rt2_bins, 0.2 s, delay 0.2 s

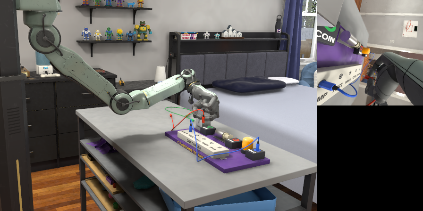R 529 -456 130, -77 -33 -54, 37 -93 4, 0, tips 21 42 128, 26 65 131, 8 54 75, -14 51 67. Base. Camera -614 -1278 536, 70 67 -24, 69 -72 2

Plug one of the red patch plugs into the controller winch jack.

0 127 126 120 128 131 129 255 128 128 128 128 128 128 128 128 128 128 128 128 128 128 128
